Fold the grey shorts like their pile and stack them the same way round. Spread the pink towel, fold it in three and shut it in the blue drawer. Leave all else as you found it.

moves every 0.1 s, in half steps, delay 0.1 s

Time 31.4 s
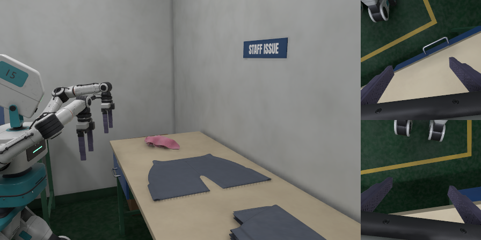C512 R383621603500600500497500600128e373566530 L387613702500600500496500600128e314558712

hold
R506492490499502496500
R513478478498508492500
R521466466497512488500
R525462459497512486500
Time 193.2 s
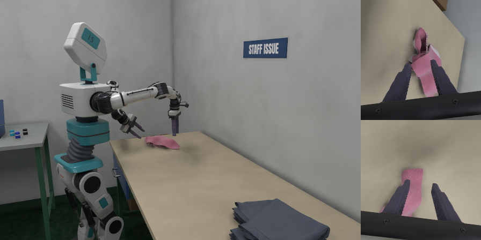C512 R492635744501600505473505404050e472550670 L430638760551564557543423548046e380557785

R509530494502494500500 L496520476510500491500
R507524496502494500500 L497516480508500492500
R503514497 L499510488
hold
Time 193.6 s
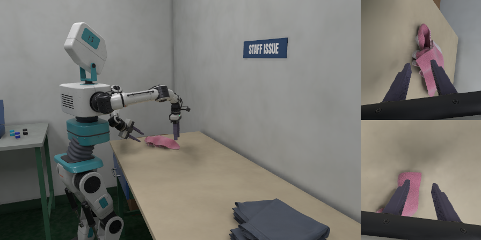C512 R493640743501600505478505403050e473553670 L430642756555558561538418543046e384563779

L498500500500500500500
hold
R500500500500500500496
R500506502 L503504503501502498500
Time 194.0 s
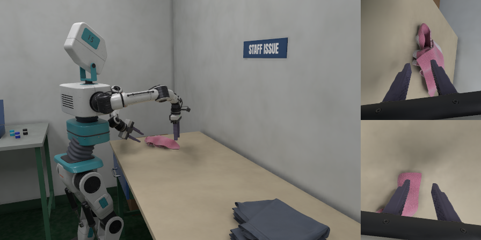C512 R493640743501600505477506403050e473553669 L430642756555557561538418543046e385564778

R499514506 L505508505505502497500
R498518509 L505512505507502494500
R498520509 L508512506506502492500
R500520508 L506514509508502492500
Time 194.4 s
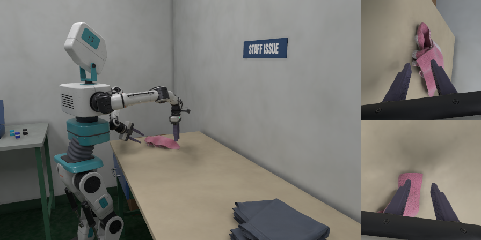C512 R493644744501600505478505403046e473555671 L431644757558553562536415539046e386565777

R500522508 L506514509508502492500
R498522509e493506516 L508514508508502492500
R498520509e493504516 L511514510510504491500
R499516506e496508509 L511512512510504491500
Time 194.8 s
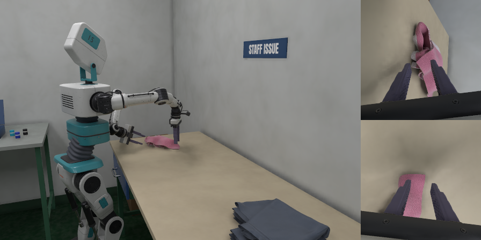C512 R493649746501600505478505403046e471558675 L433647759563543565530410531046e387570774

R501514504e498510509 L513510511508504492500
R501510504e499510502 L513508511507502494500
R499508502 L513508513
R500508500 L516506515e500492502
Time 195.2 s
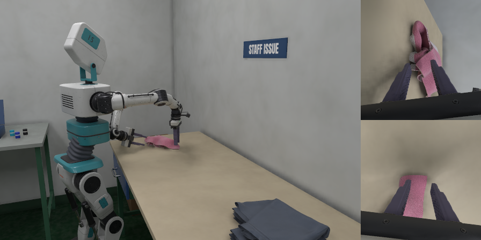C512 R493652747501600505478505403046e471560676 L436649762566537566527407526046e388573773

R500506500 L516502517
R500508500 L516502515
R500510500 L513502513e489506515
R500510500 L513500513e488506517
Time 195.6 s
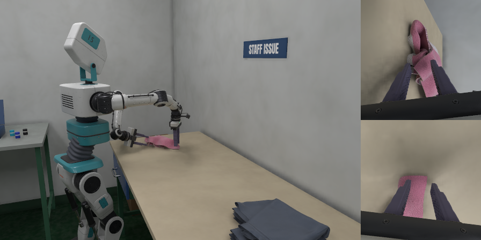C512 R493653747501600506478506403046e471560676 L439650765566537566526407526046e388571773

R500510500 L511502512e489506515
R500508498 L511500510e489506515
R500506498 L510498508e489510513
hold
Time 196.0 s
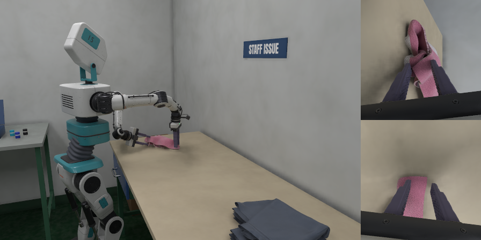C512 R493655747501600505478506403046e471562676 L442650768566537566527407526046e385573777

hold
L500502500
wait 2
R500502502 L498494499
R500506502 L495488495
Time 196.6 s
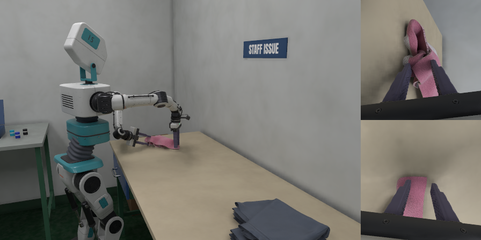C512 R493655747501600505478506403046e471562676 L442650768566537566527407526046e384574778

R500508500 L495484495
R502508500 L497484497
R500508500 L497484497
R500510500 L498482499
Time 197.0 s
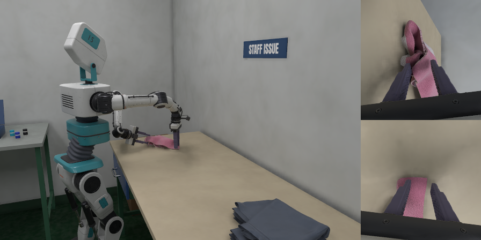C512 R493657747501600505477506403046e470563677 L441646767566537565527407526046e384572778

R500510500 L500482500
R500510500 L502484501
R498510500 L505486505
R500510500 L506488509
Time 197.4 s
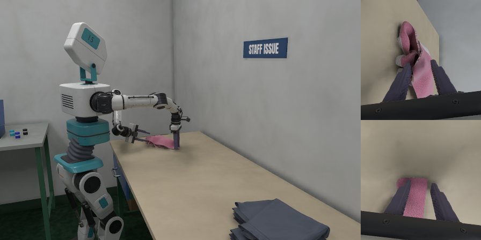C512 R493659747501600505477506403046e470565677 L441643767566537565527407526046e384569779

R500508500 L508490508
R500506500 L510492508
hold
hold
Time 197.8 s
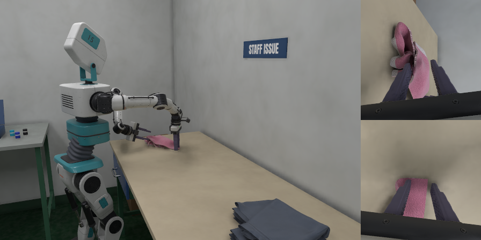C512 R493660747501600506477506403046e470565677 L443641769566537566527407526046e383567780

hold
R501504506502500500495 L503504503500500500495
R503504512504500499500 L503506503
L503504503
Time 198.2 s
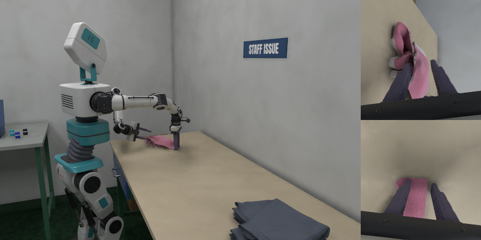C512 R493660748502600507478507403046e470565677 L443641769566537566527407526041e383568780

L502502501500500500495
R500504502500500500495
L500500500500500500497
R498504500500500500496
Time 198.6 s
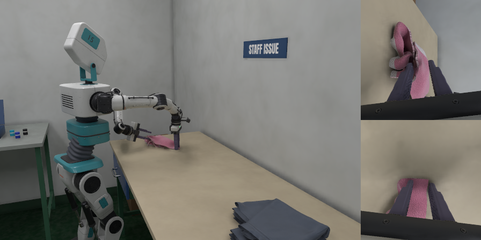C512 R493660749502600507478507403036e470566678 L444641769566537566527407526033e383568780

hold
R500504498500500500500
hold
hold
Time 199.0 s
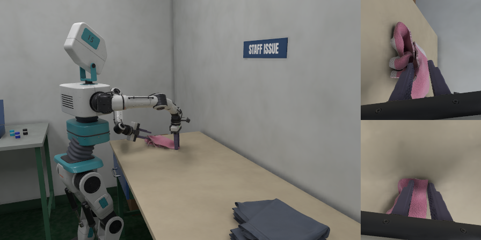C512 R493660749502600508478508403032e470565677 L444641769566537566527407526033e383568780

R501504506504500499495 L500506500500500500495e505496495
R502504510508500498500 L498512499e505500495
R502504508506500499495 Le501506498
hold
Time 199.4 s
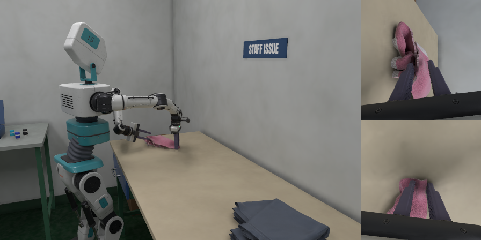C512 R493660750503599511478512403023e471565676 L443643769566537566527407526028e384568780

R500504502502500500496 L502502500498500500495
hold
L500500500500500500497
hold
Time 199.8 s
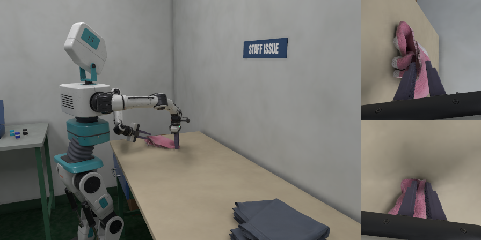C512 R493660750503599512478513403019e471565676 L443643769566538565527407527020e384568780

hold
R501504506498500500495 L500506498500500500495
R502504510 L497512497
R501504506500500500496 L498510499500500500496
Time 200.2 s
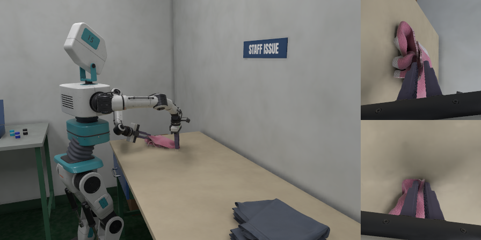C512 R494660751503599512478512403014e470566676 L443643769566537565526407526015e384569780

hold
R500504498500500500497 L500500500500500500497
hold
L500500502500500500497
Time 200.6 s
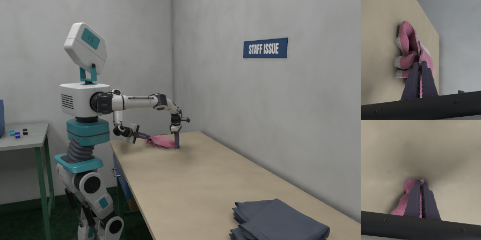C512 R494660752503599512478513403005e470566677 L443644769566537565526407526006e384570779

hold
R500504498498500500497
hold
hold
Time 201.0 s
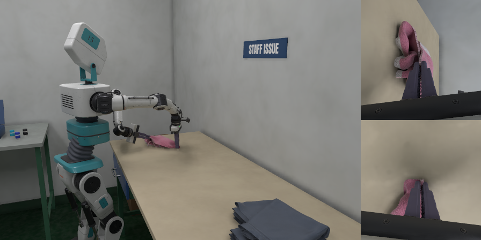C512 R494660752503599512478512403004e470566677 L443644769566537565526407526004e384570779

R500492498502502500505 L500488502498502500505
R498476499504504499500 L499476504
R498466500505506497500e510468483 L497470505498502500500
R498462500505506497500e508466482 L497468505498504500500
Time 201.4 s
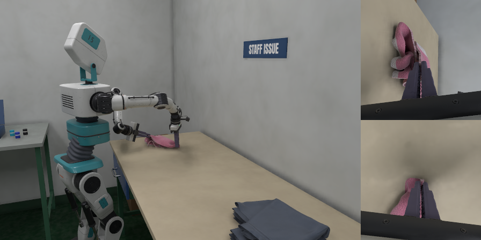C512 R493657752505599514476515404004e471564675 L443641769566538564527408527004e383567781

R496460501505506497500e508470482 L497466507496504501500
R498458500505506497500e507470478 L498464509496504501500
R498454499507506496500e508464480 L498462509498504500500
R496452499507506496500 L498458509498504500500
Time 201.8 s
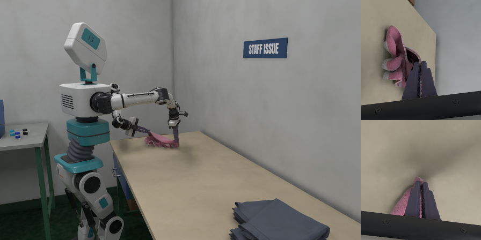C512 R493646752509598519472521406005e473554670 L442632771568540561528408529004e378558786

R494452499507506496500 L496458509496504501500
R496450501507506496500 L496458509496504501500
R496446501507506496500 L498456511496504501500e471454517
R496446499509508496500 L498454511496504501500e469450516
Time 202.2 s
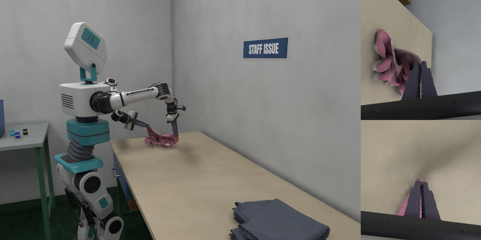C512 R492635752513596524468527409005e474547664 L441622773570542557530409530004e372548791

R493444497509508496500 L498452511496504501500
R493444497509508496500 L499450513496506501500
R491442498509508496500e495462479 L497450515496506501500
R491442498509508494500 L497450515496506501500
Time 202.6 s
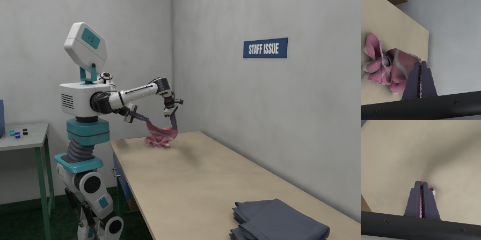C512 R490624751518594530464534413005e474542660 L441612776572544554532411532004e365541794

R491440498509508494500 L499448513496506501500
R491440496509508496500 L499448513494504501500e447458510
R491438496509508496500 L499446515494504501500e446458506
R491438498509508494500 L499446515496506501500
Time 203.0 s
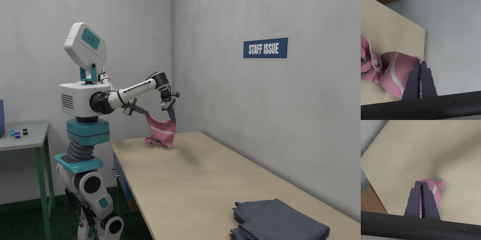C512 R488610751524591535461542418005e473534654 L441601779574547549534412534004e354532797

R489438498509510494500 L499446515496506501500
R489438496509510494500 L499446515496506501500
R491438496511508493500e485468481 L501446512494506501500
R489438496511508495500e485468481 L500444510494506501500
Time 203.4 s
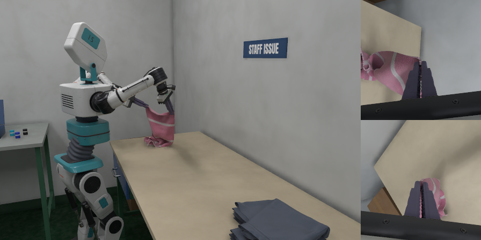C512 R486596750531587539458549424005e471527650 L441588782575549544536413535004e341525798

R489438496509508496500e486472483 L498444511496506501500
R491438498509508494500 L498446511496506501500
R491438498509508494500 L500446510496504501500
R491438498511510493500 L500446510496504501500e463482492
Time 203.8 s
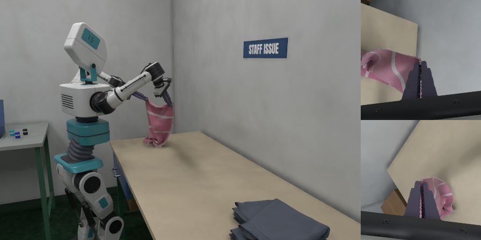C512 R484582749537582544455557431005e467521646 L440576784577551538538415536004e329521798

R491440498511510493500 L500448510494506501500e465482490
R491440498509508494500 L498448511494506501500
R491442498509508494500 L498450509496506501500
R492444500509508496500 L499450506496504501500
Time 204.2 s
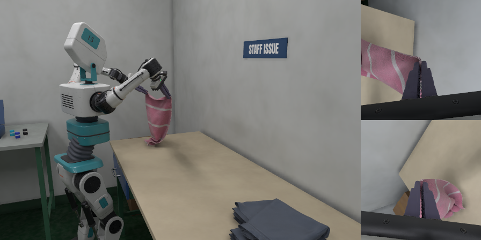C512 R482568749544577547454564438005e464515643 L440564786578553533541417538004e321517796

R494444499509506496500e482476492 L501450506496504501500
R493444497509508494500 L499452506496506501500
R491448498509508494500 L499452506496506501500
R492450500507506494500 L499456506496504501500
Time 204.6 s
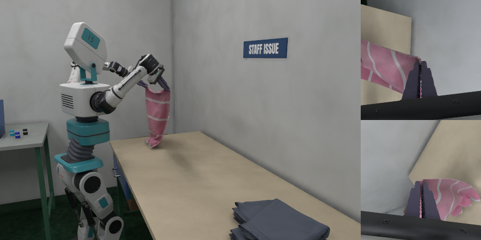C512 R480554748550571549453570447005e460510641 L440552788579555528543419539004e316516795

R496452499507506496500 L499458506496504501500
R494452499509506496500 L499458506498504500500
R494454499507506496500 L499458504498504500500e496492493
R493456497507506496500 L499462504496504501500e498492492
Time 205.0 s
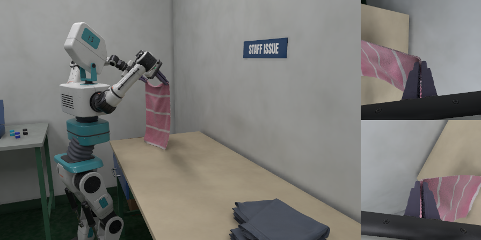C512 R478544748555567551453574453005e457507641 L440542789579556524545420539004e315515794

R495460497507506496500 L501466504
R496462499505506495500e482482500 L501468504498502500500
R496464501505506497500e482482500 L501470504498504500500
R496470501505504497500 L499472504
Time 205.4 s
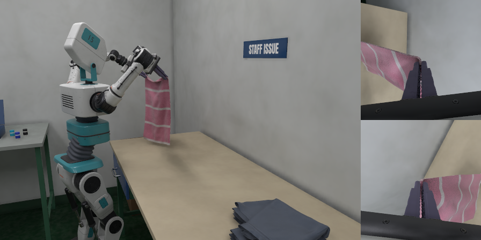C512 R477536748558563551453577457005e454504640 L440536790580557521546421540004e315515794

R498482499503502497500 L499484502498502500500
hold
hold
hold
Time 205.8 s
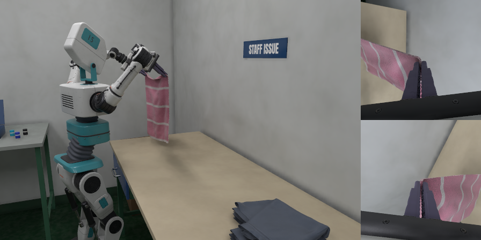C512 R477533748560561551454579460005e453503640 L440533790580557519547421540004e316515794

hold
hold
hold
hold
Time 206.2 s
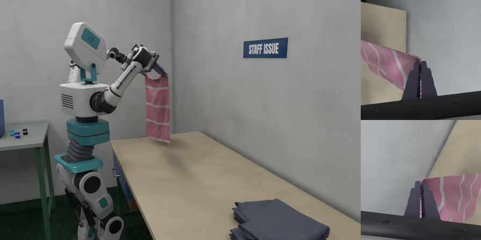C512 R477533748560562551454579459005e453503640 L440533790580557519547421540004e316515794

hold
hold
hold
hold
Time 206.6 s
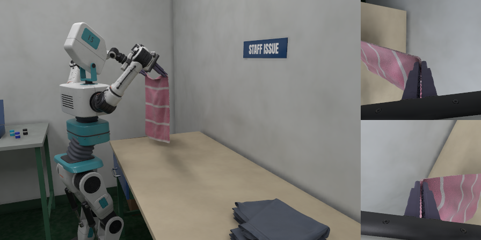C512 R477533748560562551454579459005e453503640 L440533790580557519547421540004e316515794

hold
hold
hold
hold
